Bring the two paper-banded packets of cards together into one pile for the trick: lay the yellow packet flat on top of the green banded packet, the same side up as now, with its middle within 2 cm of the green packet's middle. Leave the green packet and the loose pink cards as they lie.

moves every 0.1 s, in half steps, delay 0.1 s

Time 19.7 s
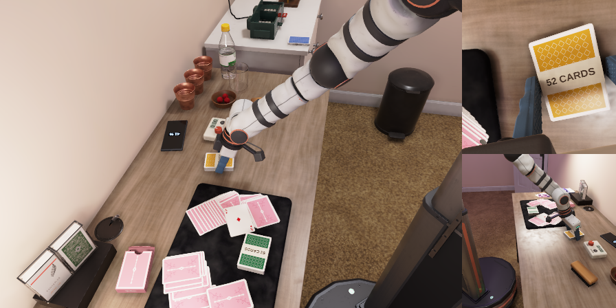C545 R481682415464593500505502600073e546585391

hold
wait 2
R501498496500500502480
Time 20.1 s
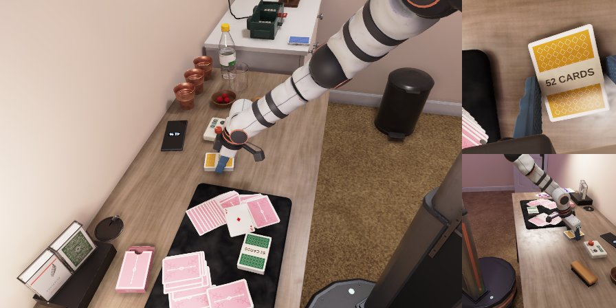C545 R481682415464593500505502600073e546585391

hold
R500496498500500500500
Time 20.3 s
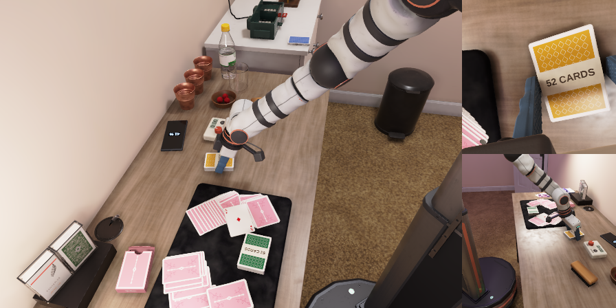C545 R481682415463593500505502600071e546585391

hold
R500498498
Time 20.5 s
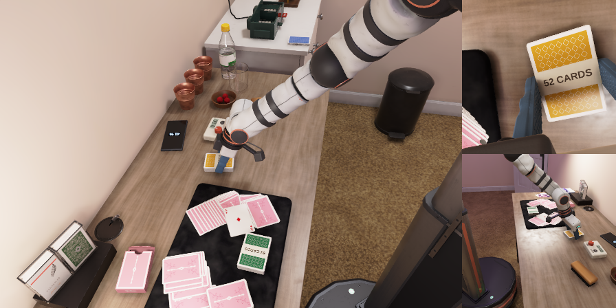C545 R481682415463593500505502600063e546585391

hold
hold
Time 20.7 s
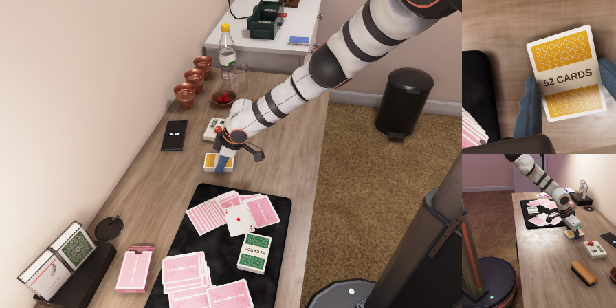C545 R480682415463593500505503600063e546585391

hold
R503478496
R504458490502496500500
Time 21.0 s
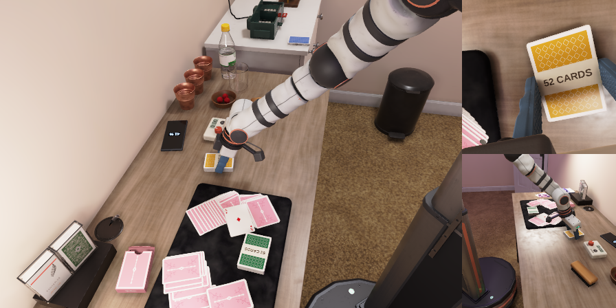C545 R480682415463593500506503600063e546585391

R513440470500478500500
R524430443500458502500
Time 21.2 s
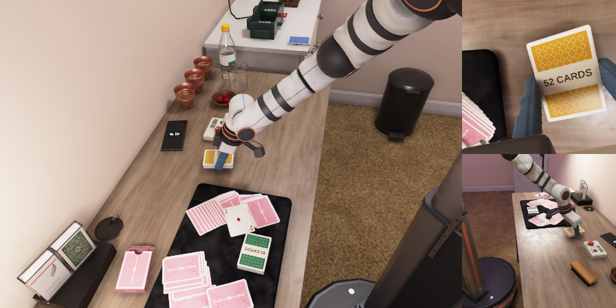C545 R481676414463593500502501600063e550582396

R536442417498450500500
R541462401498448500500
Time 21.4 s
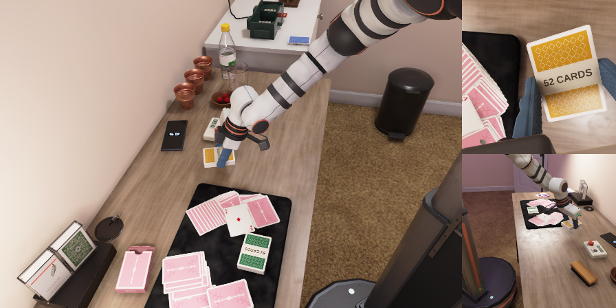C545 R484669407463593494485500599063e556575404

R541476397498448500500
R544484396498450500500
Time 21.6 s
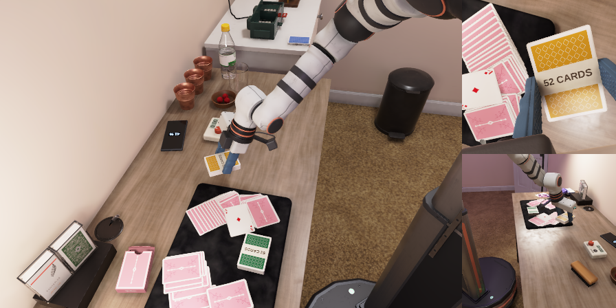C545 R488666396465593487466500594063e559570408

R546488396498450500500
R545494398498450500500
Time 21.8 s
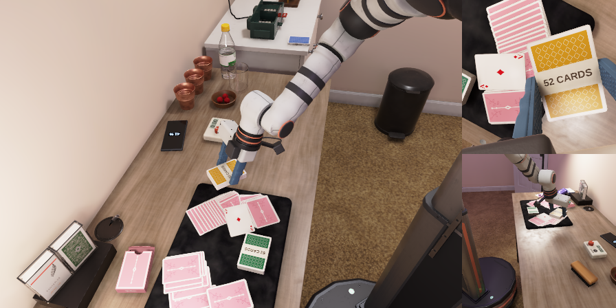C545 R493664385468593481449500586063e561570409

R545498398500450500500
R543500398500450500500
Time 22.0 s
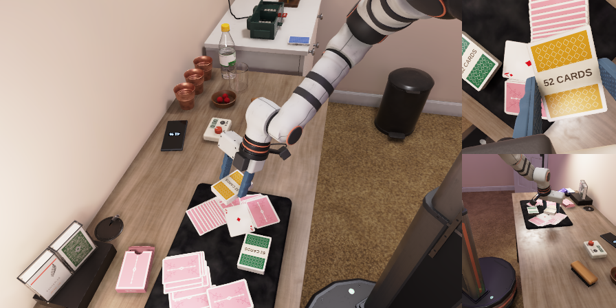C545 R498664374473593475433501574063e565572407

R543504398500450500500
R543510400500450502500
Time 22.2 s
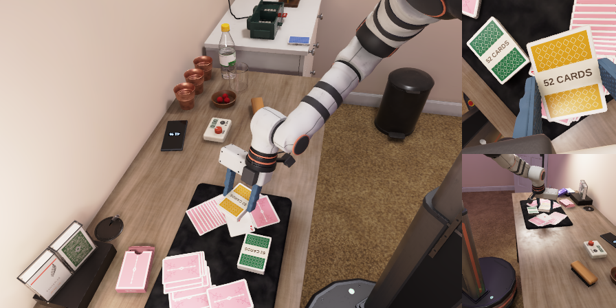C545 R503664363478593471420500560063e569577403

R542520404500450500500
R539526413498454500500
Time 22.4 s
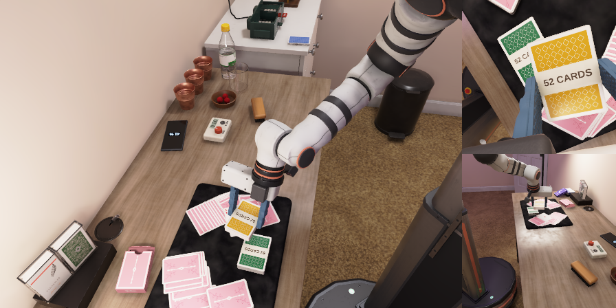C545 R509666350485593467408499540063e576587390

R526528443498472500500
R511526473500488500500
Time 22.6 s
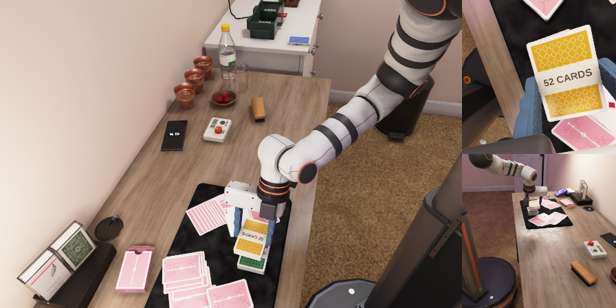C545 R512669344489593464404500530063e577590386

R504516490
hold
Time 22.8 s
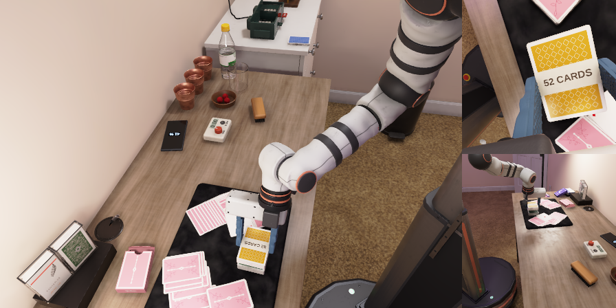C545 R512671342490593464404500527063e577592381

R502500498
hold
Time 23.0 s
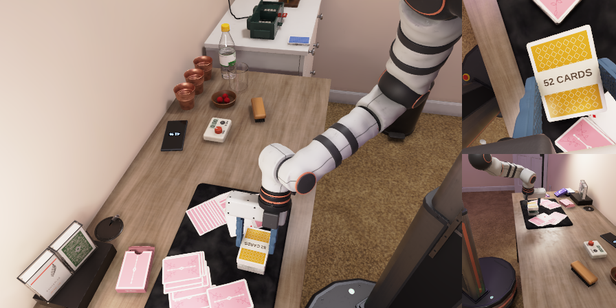C545 R513672342490593464404500527063e577592381

hold
hold
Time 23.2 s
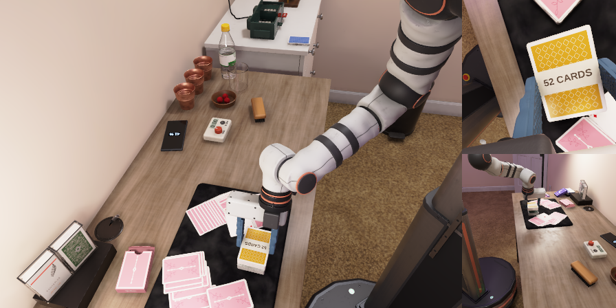C545 R513672342490593464404500527063e577592381

hold
R498502500
hold
